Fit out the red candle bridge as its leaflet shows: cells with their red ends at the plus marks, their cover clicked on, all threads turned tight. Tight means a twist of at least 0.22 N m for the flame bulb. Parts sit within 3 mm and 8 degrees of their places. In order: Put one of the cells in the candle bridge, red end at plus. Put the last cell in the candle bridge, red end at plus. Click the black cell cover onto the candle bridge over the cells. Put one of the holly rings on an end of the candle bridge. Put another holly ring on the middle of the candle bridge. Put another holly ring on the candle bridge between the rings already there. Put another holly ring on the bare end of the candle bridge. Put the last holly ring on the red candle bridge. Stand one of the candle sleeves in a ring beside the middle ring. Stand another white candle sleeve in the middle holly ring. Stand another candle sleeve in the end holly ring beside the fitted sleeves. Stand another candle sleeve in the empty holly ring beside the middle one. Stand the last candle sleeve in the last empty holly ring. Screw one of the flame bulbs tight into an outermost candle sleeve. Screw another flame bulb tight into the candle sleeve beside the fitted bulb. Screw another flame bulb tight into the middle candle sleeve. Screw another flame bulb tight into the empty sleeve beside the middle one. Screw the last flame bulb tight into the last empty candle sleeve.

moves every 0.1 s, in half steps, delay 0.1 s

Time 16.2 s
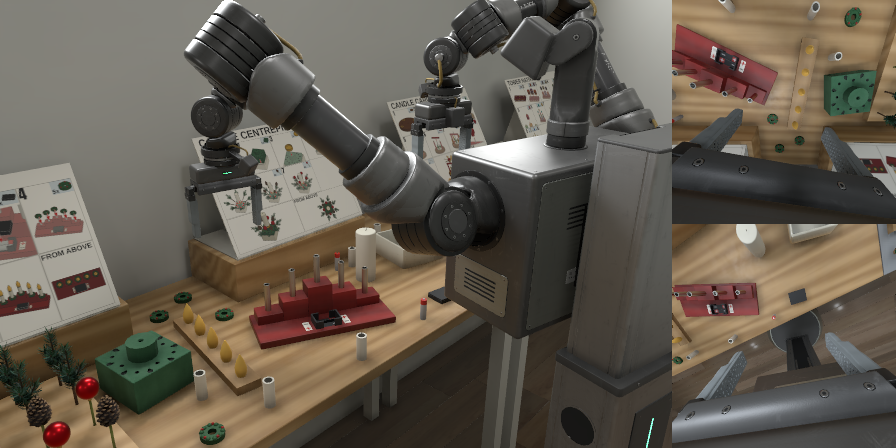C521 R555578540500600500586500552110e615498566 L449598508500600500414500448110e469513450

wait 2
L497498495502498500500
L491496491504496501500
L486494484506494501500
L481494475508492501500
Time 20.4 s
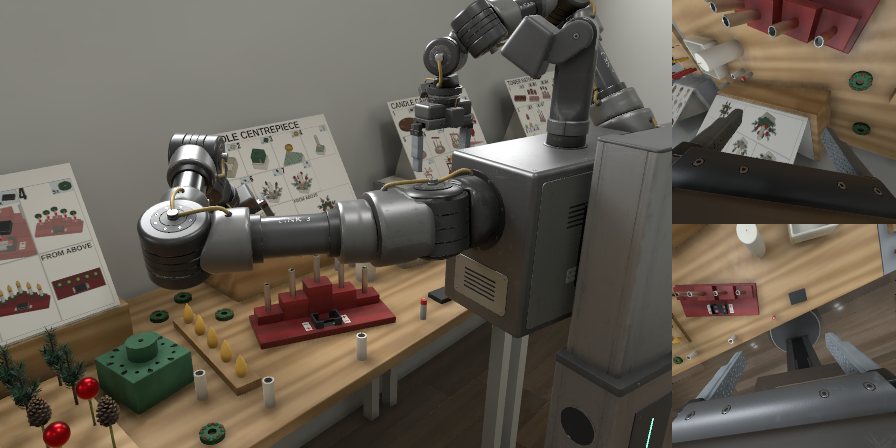C521 R555578540500600500586500552110e615497566 L453615543523575562414545477110e445577441

B489500511
B475499524
B465499534
L504492484 B466499532
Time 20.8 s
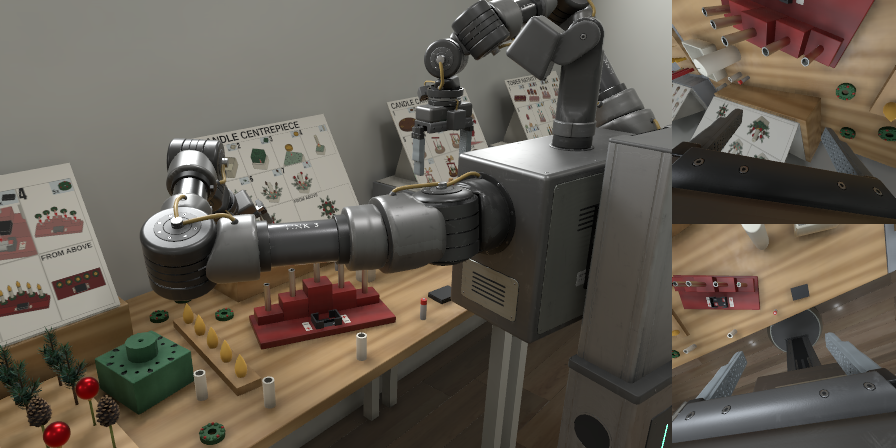C521 R555578530500600500582500557110e615498559 L454616526519576563415545472110e452577424

B477500521
L499504510
hold
hold
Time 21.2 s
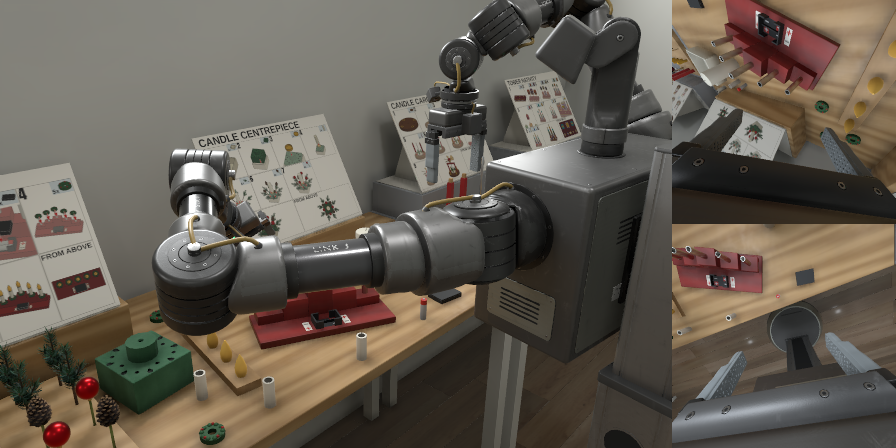C521 R557577521500600501580500560110e615497554 L456615514516575564416545469110e458577412

hold
hold
hold
hold
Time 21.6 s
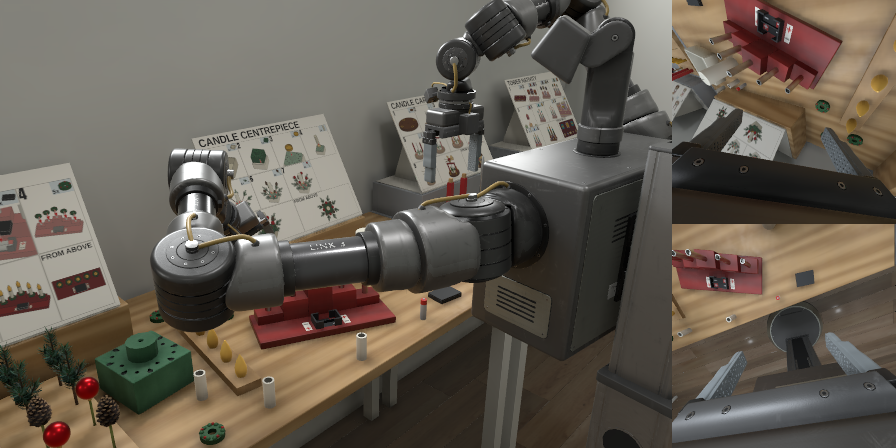C521 R557577522500600500580500560110e615497554 L456615515517575564416545469110e458577413

L499502506
hold
hold
hold
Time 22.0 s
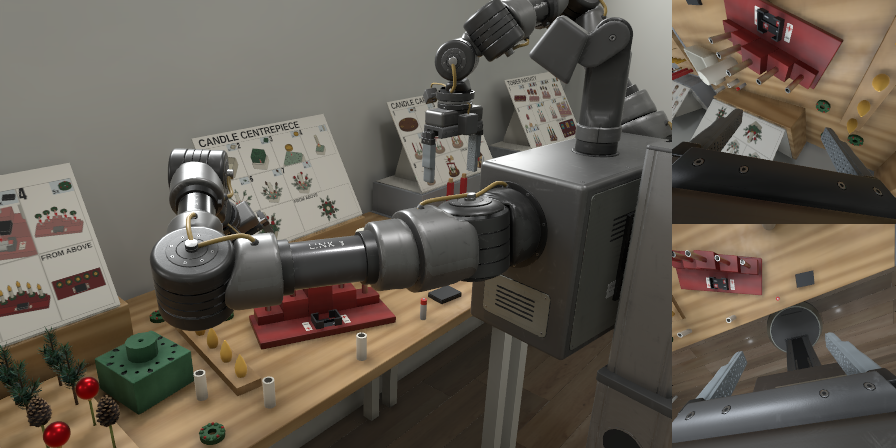C521 R557578523500600500580500560110e615497554 L456615516517575564416545469110e458577413

R497506504493514505500 L511506520506520517460
R493512507486528510460 L522512542511544536460
R490520511480544513460 L535520566514568557460
R490522515475552517460 L541520579519580567460
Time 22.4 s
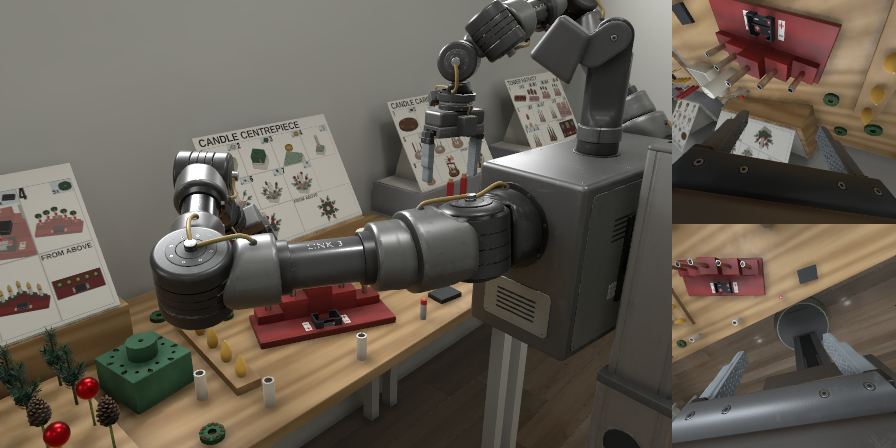C521 R556579523495600495587507549097e615500559 L459617520517575564406532488087e457578416

R488528512469558516460 L547524581522588574460
R488532510466556513460 L547524581522588574468
R488538510464556509473 L547524581524588576500e491506576
R488542512462556509500 L545524581524590576500
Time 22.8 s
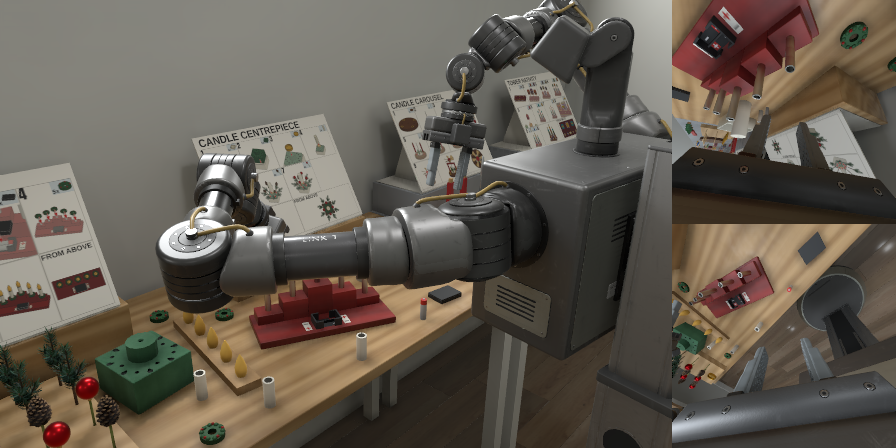C521 R553585525480596479597522509040e618510577 L468621537518574564414481547034e454580430

R488550512461554507500 L545522579524588576500
R488560512459552504500 L545522581524588576500
R488574510457550502500e516598569 L545522581526586576500
R488586510458548500500 L545524581526588576500
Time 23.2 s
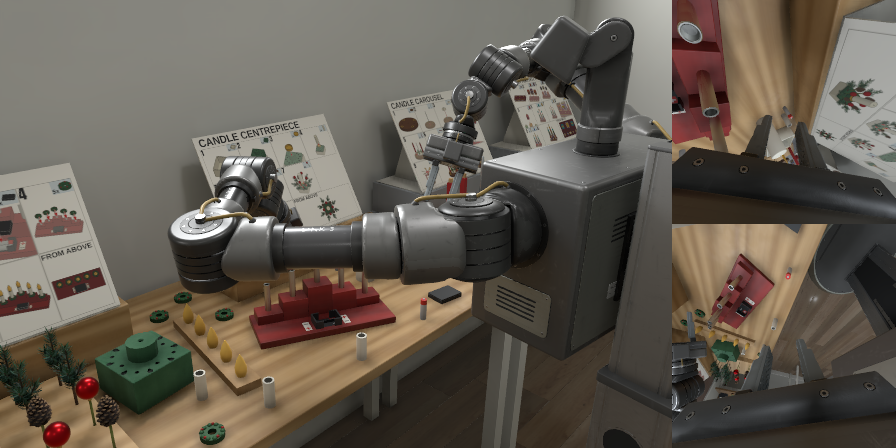C521 R550598528464585462590521462034e623532596 L478627555520573565487436576034e454582450

R490596511460542498500 L545524581526586576500
R493604509464534497500 L547524581526586576500e515498577
R495608507472526498500 L547524581528586577500e519496579
R495608505478520499500 L545522579528586577500e522492576
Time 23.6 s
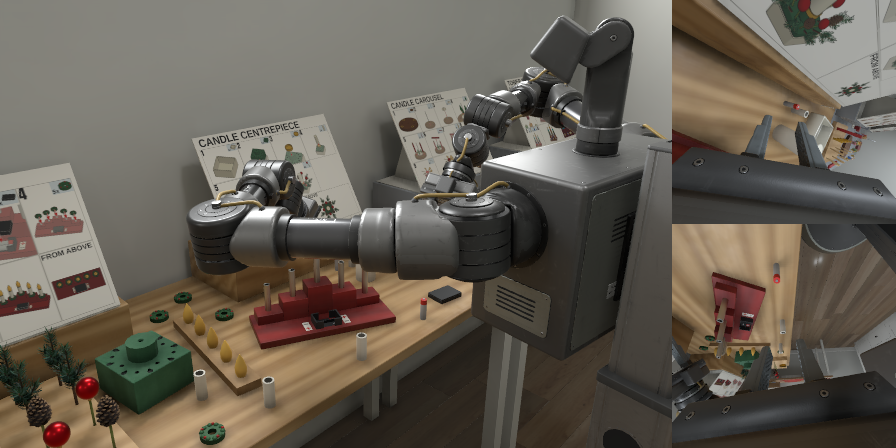C521 R549616530455576453578508439034e624550605 L487631570521572566554435554034e456583462

R498610502484514500500 L545524579527586579500
R498608502488508498500 L545526579527586579500
R499594504494504499500 L543536579526580574500
R500572502 L537544568523572566500
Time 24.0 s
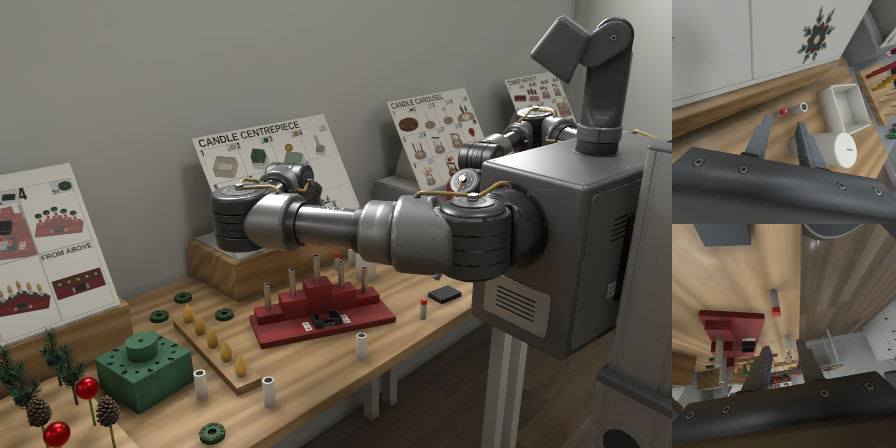C521 R548639531451571449573500431034e626578609 L497638588522571566597478491034e464581482

R500542500500502500500 L524542544518548545500
R500516498 L511532520509524521500
Re502496502 L501518504503508507500
L500506500
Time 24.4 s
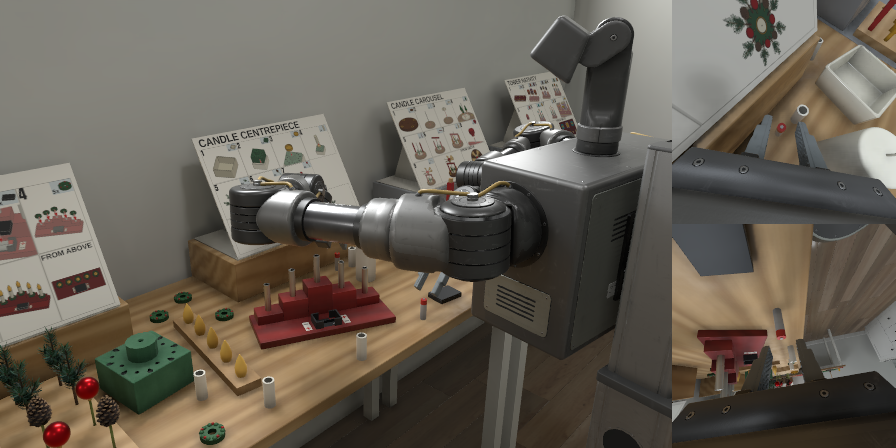C521 R548645531451571449572500431034e626583609 L500644594523571567595500468034e467583488

hold
hold
R500498500
hold
hold
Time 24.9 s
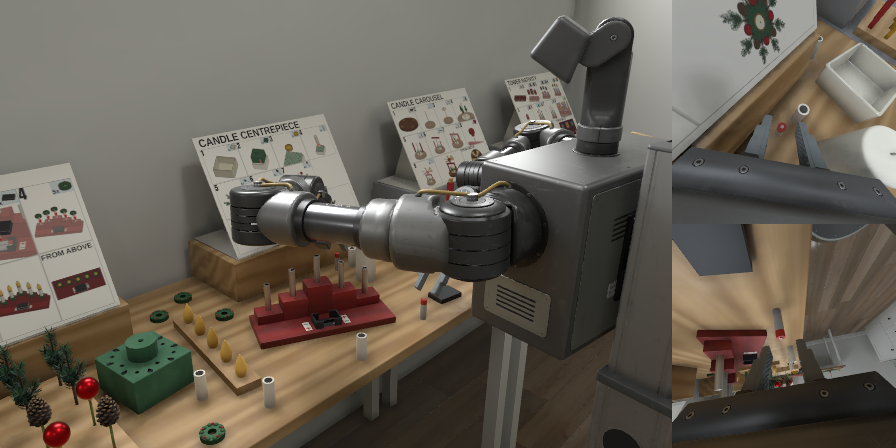C521 R548645531451571449572500431034e626582609 L500645594523571567595500467034e467584489

R500498500
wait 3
R500518500
R498536500
R500552500
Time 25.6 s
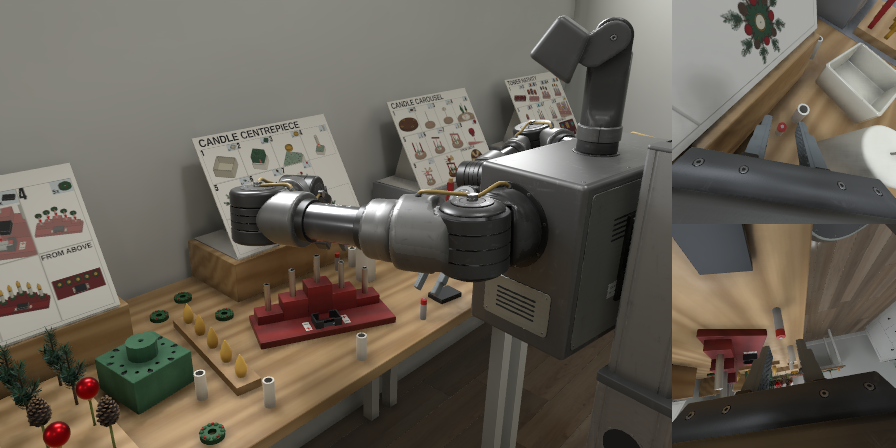C521 R548647531451571449572500431034e626585608 L500645594523571567595500467034e467584489

R500554502
R500542500
R500526500
hold
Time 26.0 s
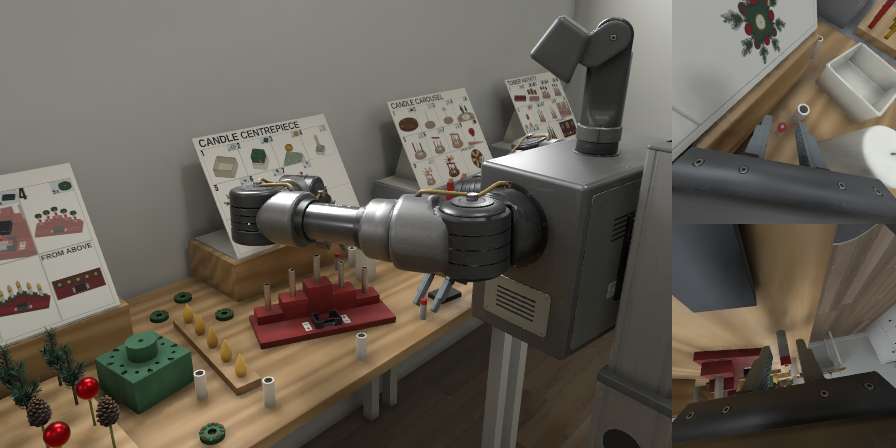C521 R548655531451571449572500431034e626591608 L500645594523571567595500467034e467584489

R500504500
hold
R500500500500500500466
hold
hold
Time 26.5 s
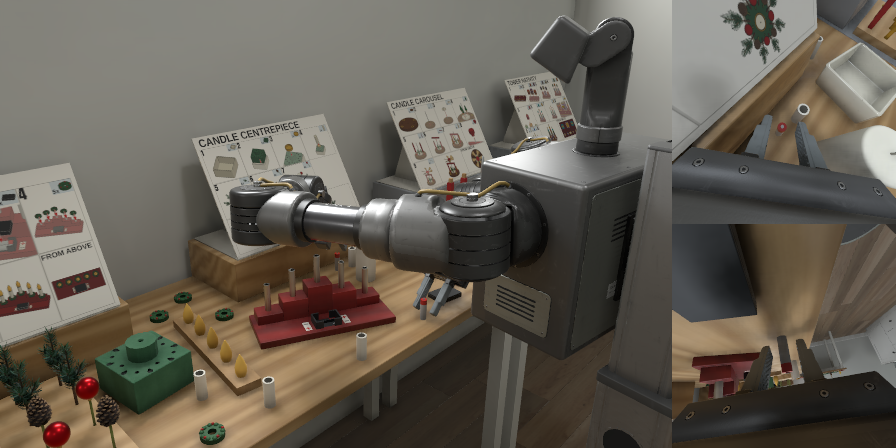C521 R548657531451571449572500431034e626592607 L500645594523571567595500467034e467584489

hold
hold
hold
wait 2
R500480500
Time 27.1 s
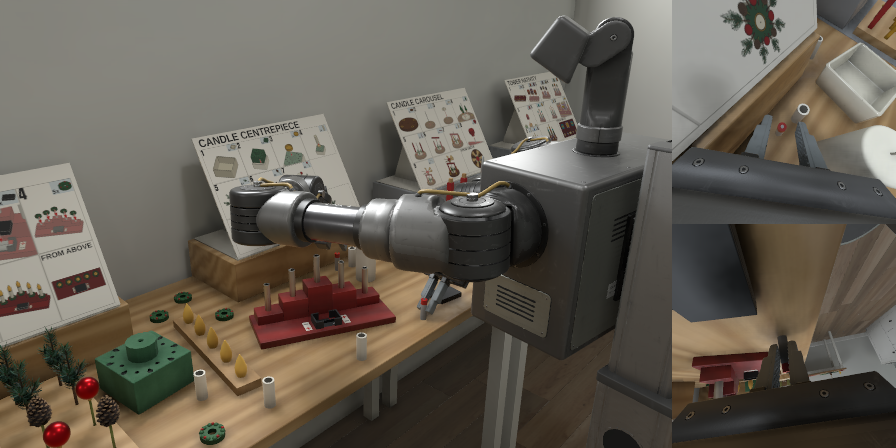C521 R548657531451571449572500431013e626592607 L500645594523571567595500467034e467584489

R500462500500502500500
R496462499496506497500
R490474497493514491500e484474498
R477482495484532482500e471480492
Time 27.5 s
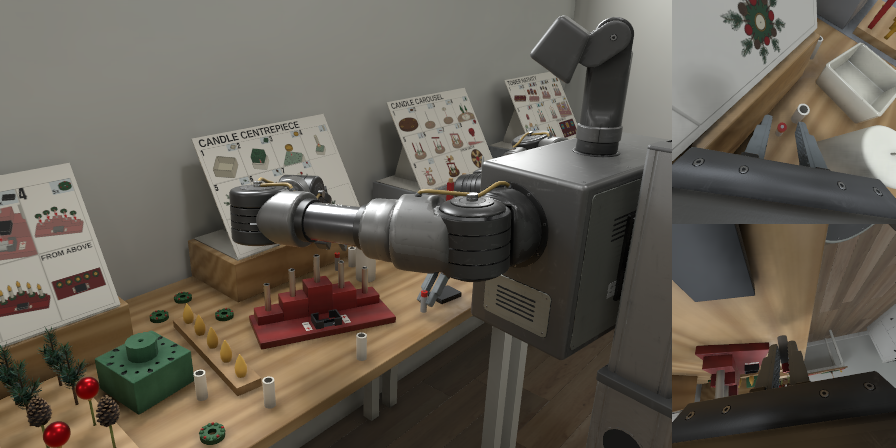C521 R547651531450571449570498429013e625588608 L500645594523571567595500467034e467584489

R462482495478550473500e461486488
R457486492472560470500e458490486
R457488492470562469500
R457492492468562471500
